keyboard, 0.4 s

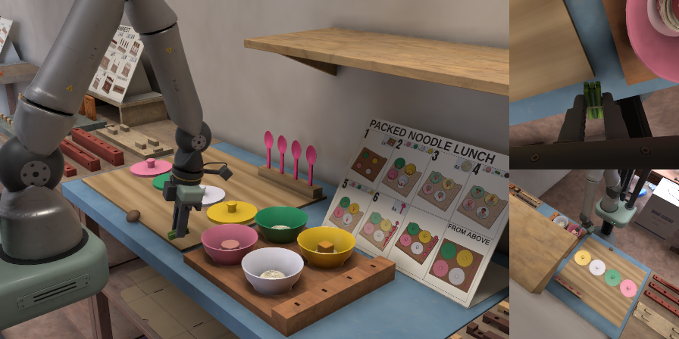R -181 587 1158, -20 98 0, 39 8 -92, 17. Base. Camera 650, -1 36 93, 100 2 0

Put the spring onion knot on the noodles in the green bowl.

> d30 r28 w12 k2 q16 j1 x4
